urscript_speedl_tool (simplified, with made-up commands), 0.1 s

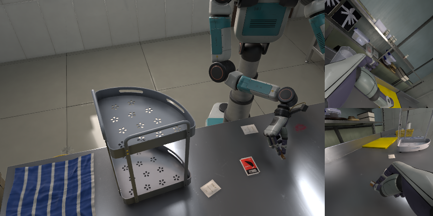R 448 936 675, 28 72 -64, -92 0 -40, 0, tips 18 46 123, 16 62 122, 6 36 81, -8 28 65, -17 31 57. L 580 486 661, -91 8 -41, -41 -6 91, 93, tips 15 10 122, 21 -103 119, 4 -105 123, -13 -106 119, -28 -101 98. Camera 1003, -2 71 70, 100 3 0

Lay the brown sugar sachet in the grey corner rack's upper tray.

right: speedl(in_tool([0.014, 0.005, -0.018, 0.00, 0.00, 0.00]), a=5)
right: rq_move(255)
right: set_thumb([0.000, 0.000, 0.000])
right: set_index([0.000, 0.000, 0.000])
right: set_middle([0.000, 0.000, 0.000])
right: set_ring([0.001, 0.010, -0.010])
right: set_little([0.000, 0.000, 0.000])
left: speedl(in_tool([0.000, 0.000, 0.000, 0.00, 0.00, 0.00]), a=5)
left: rq_move(0)
left: set_thumb([0.000, 0.000, 0.000])
left: set_index([0.000, 0.000, 0.000])
left: set_middle([0.000, 0.000, 0.000])
left: set_ring([0.000, 0.000, 0.000])
left: set_little([0.000, 0.000, 0.000])
